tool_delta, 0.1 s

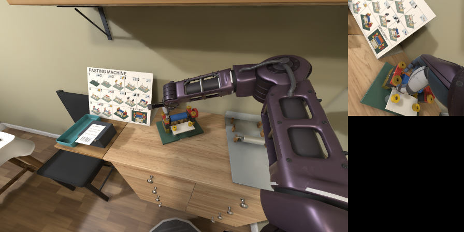R -36 381 416, 0 100 0, -20 0 98, 23, tips 13 15 104, 13 64 106, 5 36 63, -9 33 55, -18 33 50. Base. Camera 523, 0 68 73, 100 0 0

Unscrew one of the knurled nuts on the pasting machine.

R500499502500501494501t500500500i500500500m500500500r500500500l500500500 B500500500
